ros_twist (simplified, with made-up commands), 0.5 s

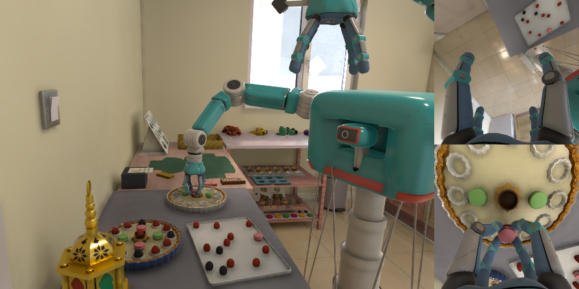R 475 -434 830, 1 0 -100, -16 99 0, 25, tips 0 -18 124, 19 0 123, 0 20 124, -20 0 124. L 523 220 1296, 0 0 -100, 0 -100 0, 126, tips 0 73 123, 73 0 123, 0 -73 123, -73 0 123. Base. Camera 952 605 1272, -47 -85 -21, -88 48 2

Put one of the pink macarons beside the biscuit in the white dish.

right_twist: {linear: {x: 0.000, y: 0.001, z: -0.034}, angular: {x: -0.01, y: 0.00, z: 0.00}}
right_gripper: {position: 0.011}
right_thumb: {thumb_x: 0.000, thumb_y: 0.000, thumb_z: 0.000}
right_index: {index_x: 0.000, index_y: 0.000, index_z: 0.000}
right_middle: {middle_x: 0.000, middle_y: 0.000, middle_z: 0.000}
right_ring: {ring_x: 0.000, ring_y: 0.000, ring_z: 0.000}
left_twist: {linear: {x: 0.000, y: 0.000, z: 0.000}, angular: {x: 0.00, y: 0.00, z: 0.00}}
left_gripper: {position: 0.126}
left_thumb: {thumb_x: 0.000, thumb_y: 0.000, thumb_z: 0.000}
left_index: {index_x: 0.000, index_y: 0.000, index_z: 0.000}
left_middle: {middle_x: 0.000, middle_y: 0.000, middle_z: 0.000}
left_ring: {ring_x: 0.000, ring_y: 0.000, ring_z: 0.000}
cmd_vel: {linear: {x: 0.000, y: 0.000}, angular: {z: 0.000}}
